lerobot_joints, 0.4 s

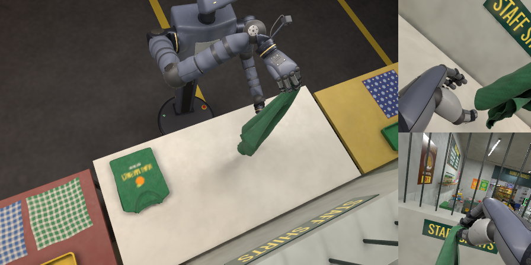R joints 116 2 -57 78 -132 80 -105, 551 139 902, 50 50 -71, 82 0 57, 0, tips 16 36 125, 22 50 125, 6 49 126, -12 47 122, -28 49 109. L joints -18 19 3 88 141 -18 -42, 487 281 189, 65 -74 -19, -75 -66 0, 62, tips 15 -10 124, 21 -84 126, 4 -88 126, -13 -86 121, -27 -83 109. Torso joints 932. Base. Camera 865 -364 1584, -31 19 -93, 27 96 11
{"right_j1.pos": 116.5, "right_j2.pos": 1.8, "right_j3.pos": -57.4, "right_j4.pos": 77.8, "right_j5.pos": -132.3, "right_j6.pos": 79.9, "right_j7.pos": -105.0, "right_grip.pos": 0, "right_thumb_x.pos": 16.0, "right_thumb_y.pos": 36.2, "right_thumb_z.pos": 125.3, "right_index_x.pos": 21.8, "right_index_y.pos": 49.8, "right_index_z.pos": 125.5, "right_middle_x.pos": 6.4, "right_middle_y.pos": 49.2, "right_middle_z.pos": 126.2, "right_ring_x.pos": -12.3, "right_ring_y.pos": 47.1, "right_ring_z.pos": 121.8, "right_little_x.pos": -27.5, "right_little_y.pos": 49.0, "right_little_z.pos": 109.0, "left_j1.pos": -17.7, "left_j2.pos": 18.6, "left_j3.pos": 3.4, "left_j4.pos": 87.9, "left_j5.pos": 141.1, "left_j6.pos": -17.8, "left_j7.pos": -41.7, "left_grip.pos": 64, "left_thumb_x.pos": 15.3, "left_thumb_y.pos": -9.6, "left_thumb_z.pos": 124.5, "left_index_x.pos": 20.8, "left_index_y.pos": -84.1, "left_index_z.pos": 125.7, "left_middle_x.pos": 4.3, "left_middle_y.pos": -88.3, "left_middle_z.pos": 125.5, "left_ring_x.pos": -12.8, "left_ring_y.pos": -86.4, "left_ring_z.pos": 121.5, "left_little_x.pos": -27.1, "left_little_y.pos": -82.9, "left_little_z.pos": 109.3, "t1.pos": 931.7, "forward.pos": 0.0, "left.pos": 0.0, "turn_left.pos": 0.0}

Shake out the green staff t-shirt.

{"right_j1.pos": 116.5, "right_j2.pos": 1.9, "right_j3.pos": -57.4, "right_j4.pos": 78.0, "right_j5.pos": -132.3, "right_j6.pos": 79.9, "right_j7.pos": -104.9, "right_grip.pos": 0, "right_thumb_x.pos": 20.1, "right_thumb_y.pos": 75.1, "right_thumb_z.pos": 105.6, "right_index_x.pos": 18.2, "right_index_y.pos": 28.6, "right_index_z.pos": 114.5, "right_middle_x.pos": 4.8, "right_middle_y.pos": 36.9, "right_middle_z.pos": 119.3, "right_ring_x.pos": -12.3, "right_ring_y.pos": 47.1, "right_ring_z.pos": 121.9, "right_little_x.pos": -27.5, "right_little_y.pos": 49.0, "right_little_z.pos": 109.0, "left_j1.pos": -19.0, "left_j2.pos": 10.0, "left_j3.pos": 6.7, "left_j4.pos": 91.3, "left_j5.pos": 139.2, "left_j6.pos": -13.5, "left_j7.pos": -45.9, "left_grip.pos": 50, "left_thumb_x.pos": 15.4, "left_thumb_y.pos": -17.2, "left_thumb_z.pos": 124.4, "left_index_x.pos": 20.8, "left_index_y.pos": -76.3, "left_index_z.pos": 125.5, "left_middle_x.pos": 4.3, "left_middle_y.pos": -81.1, "left_middle_z.pos": 125.6, "left_ring_x.pos": -12.7, "left_ring_y.pos": -79.4, "left_ring_z.pos": 121.4, "left_little_x.pos": -27.0, "left_little_y.pos": -80.9, "left_little_z.pos": 109.3, "t1.pos": 931.8, "forward.pos": 0.1, "left.pos": 0.0, "turn_left.pos": 0.0}
